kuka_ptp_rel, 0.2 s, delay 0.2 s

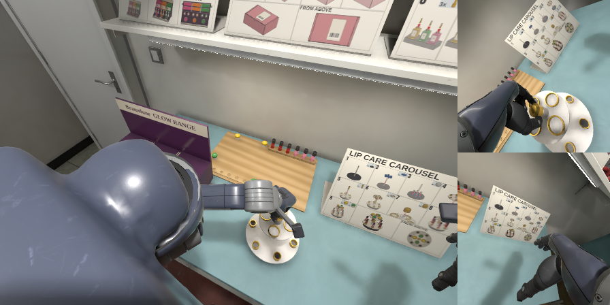R joints -32 43 20 113 -23 -115 -5, 479 -116 376, 0 0 -100, 100 0 0, 96, tips 15 -12 123, 21 106 124, 4 106 125, -13 107 122, -28 104 102. L joints 83 42 -112 124 14 -75 44, 398 189 195, -1 1 -100, -100 2 1, 12, tips 14 -27 124, 16 -66 126, 6 -44 69, -10 -40 61, -21 -40 55. Torso joints 745. Base. Head 51 46. Camera 85 64 788, 44 54 -72, 77 -63 0

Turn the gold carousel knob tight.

R: PTP_REL {A1 0.01, A2 -0.01, A3 0.00, A4 0.08, A5 0.00, A6 -0.06, A7 -0.03}
L: PTP_REL {A1 -3.86, A2 10.70, A3 0.31, A4 -5.47, A5 23.82, A6 10.86, A7 -24.55}
L: GRIP(0.0)
L: SET_middle({middle_x 0.1, middle_y 0.0, middle_z -2.3})
L: SET_ring({ring_x 0.1, ring_y -0.6, ring_z -1.3})
L: SET_little({little_x -0.5, little_y -1.0, little_z -1.1})
